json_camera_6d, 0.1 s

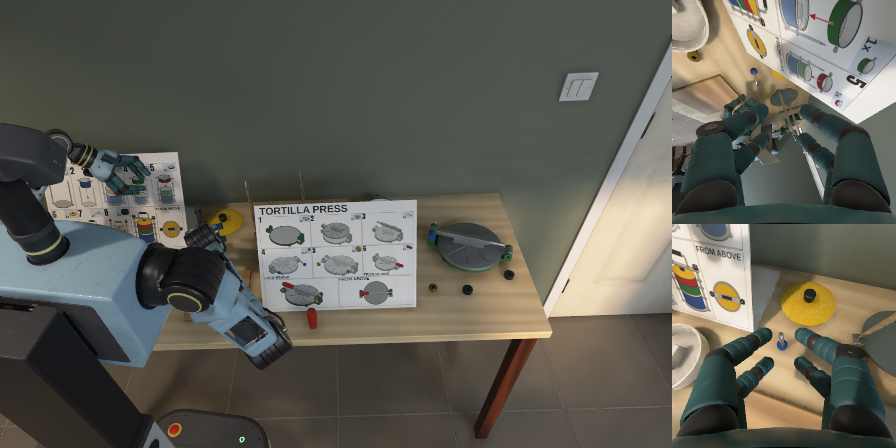R -378 35 1362, -22 -2 97, 95 -24 21, 22, tips 19 -20 131, 19 19 131, -19 20 131, -19 -20 131. L -550 -118 1310, 68 38 62, 10 -89 44, 32, tips 18 24 131, 19 -24 131, -19 -24 131, -19 24 131. Base. Camera 1080, -4 -70 -71
{"right": {"position": [-0.378, 0.035, 1.362], "rotation": [-0.232, -0.970, -0.072, 0.947, -0.242, 0.213], "gripper": 0.022, "thumb": [0.019, -0.020, 0.131], "index": [0.019, 0.019, 0.131], "middle": [-0.019, 0.020, 0.131], "ring": [-0.019, -0.020, 0.131]}, "left": {"position": [-0.550, -0.118, 1.310], "rotation": [-0.724, 0.242, 0.646, 0.098, -0.891, 0.444], "gripper": 0.032, "thumb": [0.018, 0.024, 0.131], "index": [0.019, -0.024, 0.131], "middle": [-0.019, -0.024, 0.131], "ring": [-0.019, 0.024, 0.131]}, "base": [0.000, 0.000, 0.000]}

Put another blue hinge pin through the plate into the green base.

{"right": {"position": [-0.386, 0.059, 1.374], "rotation": [-0.224, -0.974, -0.024, 0.958, -0.225, 0.176], "gripper": 0.023, "thumb": [0.019, -0.020, 0.131], "index": [0.019, 0.020, 0.131], "middle": [-0.019, 0.020, 0.131], "ring": [-0.019, -0.020, 0.131]}, "left": {"position": [-0.550, -0.118, 1.310], "rotation": [-0.725, 0.242, 0.645, 0.098, -0.891, 0.444], "gripper": 0.031, "thumb": [0.018, 0.024, 0.131], "index": [0.019, -0.024, 0.131], "middle": [-0.019, -0.023, 0.131], "ring": [-0.019, 0.024, 0.131]}, "base": [0.000, 0.000, 0.000]}
